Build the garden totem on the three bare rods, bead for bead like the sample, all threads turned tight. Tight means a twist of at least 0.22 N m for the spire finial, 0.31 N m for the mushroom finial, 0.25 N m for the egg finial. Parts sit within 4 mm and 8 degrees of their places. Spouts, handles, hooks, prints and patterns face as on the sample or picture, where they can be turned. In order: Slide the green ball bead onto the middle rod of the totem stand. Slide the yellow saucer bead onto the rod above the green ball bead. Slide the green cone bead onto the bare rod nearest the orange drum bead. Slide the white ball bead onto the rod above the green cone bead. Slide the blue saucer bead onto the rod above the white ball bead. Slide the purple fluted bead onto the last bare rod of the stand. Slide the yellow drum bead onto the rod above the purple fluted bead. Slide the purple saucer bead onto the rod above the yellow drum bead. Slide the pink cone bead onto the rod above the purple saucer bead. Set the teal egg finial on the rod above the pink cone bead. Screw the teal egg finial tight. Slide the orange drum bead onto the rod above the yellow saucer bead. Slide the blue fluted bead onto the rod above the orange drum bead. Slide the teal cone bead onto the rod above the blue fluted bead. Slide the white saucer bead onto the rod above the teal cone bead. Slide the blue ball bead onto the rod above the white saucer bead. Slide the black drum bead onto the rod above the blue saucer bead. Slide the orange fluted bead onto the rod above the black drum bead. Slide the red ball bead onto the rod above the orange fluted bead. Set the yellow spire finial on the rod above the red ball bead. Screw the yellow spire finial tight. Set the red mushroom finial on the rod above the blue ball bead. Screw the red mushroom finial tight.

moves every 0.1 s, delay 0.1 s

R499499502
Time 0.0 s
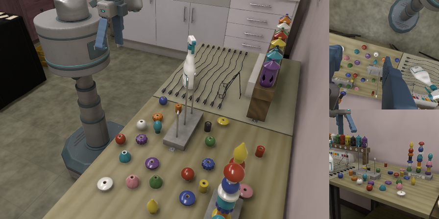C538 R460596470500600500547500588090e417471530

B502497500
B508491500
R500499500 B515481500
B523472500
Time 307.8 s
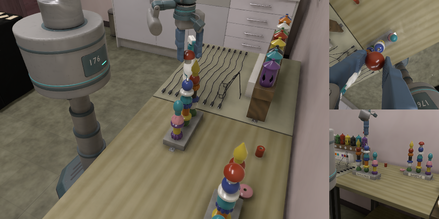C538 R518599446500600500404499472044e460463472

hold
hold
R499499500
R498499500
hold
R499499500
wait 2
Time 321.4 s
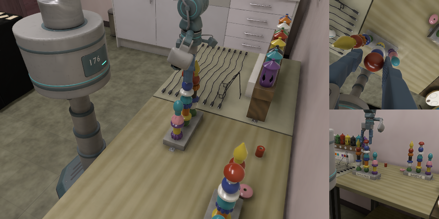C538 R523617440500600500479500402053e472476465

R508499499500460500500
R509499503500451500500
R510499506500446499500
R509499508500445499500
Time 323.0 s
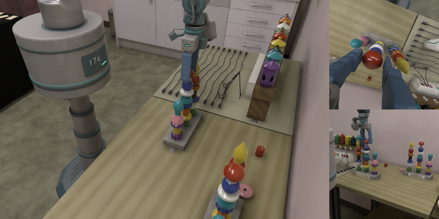C538 R527617453500600500533500595053e474475472

R487499498500446500500
R487498496500445501500
R488498494500445501500
R490499492500446500500
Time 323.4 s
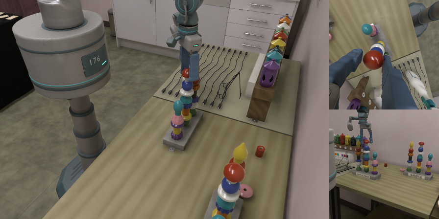C538 R521617452500600500453500588053e472473471

R491499490500446500500
R493499488500445500500
R496499488499445500500
R499499488499445500500
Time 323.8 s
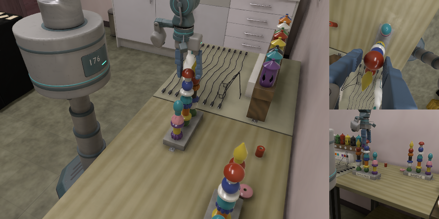C538 R518617448500600501404500526053e470473468

R502499489500445500500
R504499489500447500500
R504499491499455500500
R504499494499465500460
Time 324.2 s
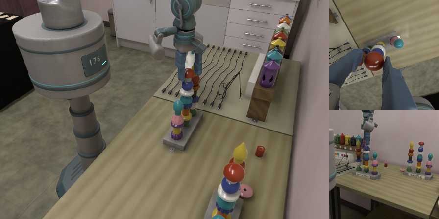C538 R519617443500600501415500448053e470474466

R503499499500480500460
R501499502500494500460
R500498502499500500460
R499498501499501500490
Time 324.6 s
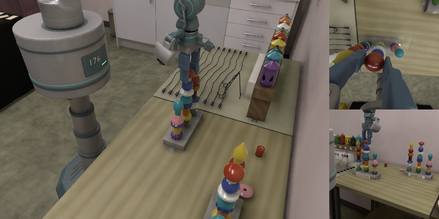C538 R521617442500600501437500423045e471475465

R499498500500500500490
R499498500500500500490
hold
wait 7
R496498502499513500500
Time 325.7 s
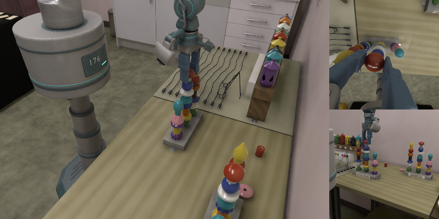C538 R521617442500600501436500423044e471475465

R495498504499527500500
R493498507500540500500
R494499510500549500500
R495499512500553500500
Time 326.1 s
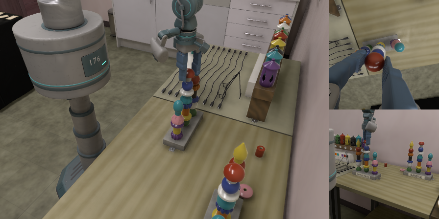C538 R519617443500600500413500451044e471474466

R498499513500554500500
R500499513501554500500
R503499513501554500500
R505499512501554500500
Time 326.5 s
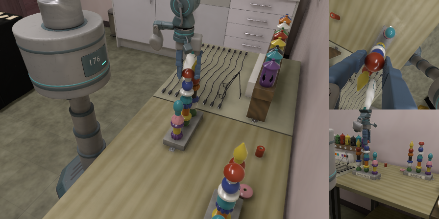C538 R518617448500600499404500530044e471473469

R508499511501554500500
R510499510501554499500
R511499508501553499500
R513499505501553499500
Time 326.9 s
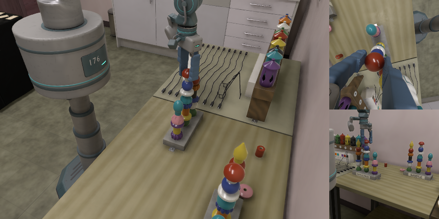C538 R521617451499600499457500590044e472474471

R514499503500554499500
R514499500500554499500
R513499497500554499500
R513499495500554499500
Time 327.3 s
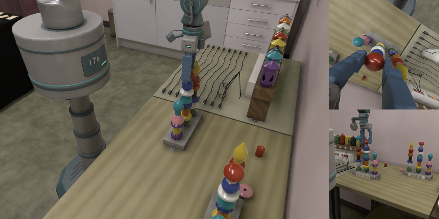C538 R525617452499600500536500593044e474475471

R511499493500553499500
R510499491499553499500
R508499489499554499500
R505499488499555499500
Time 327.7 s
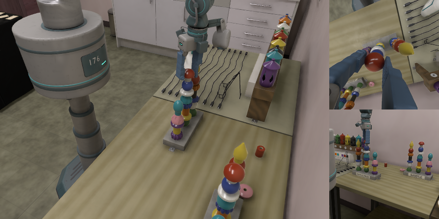C538 R529617449499600501593501538044e476477469

R503499488499554499500
R500499488499554500500
R498499488499554500500
R495499489499554500500
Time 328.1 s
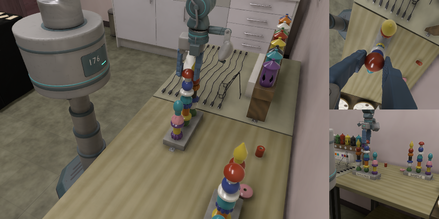C538 R529617445500600501591501458044e475478467

R493499491499554500500
R491499493499555501500
R490499495499554501500
R490499497499546501500
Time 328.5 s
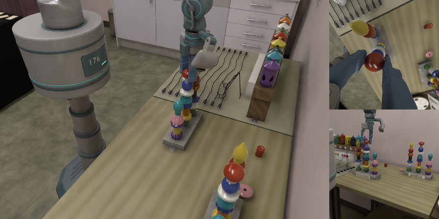C538 R526617441500600501531500405044e473477465

R492499499500535501500
R495499499500519500500
R498499499500507500500
hold
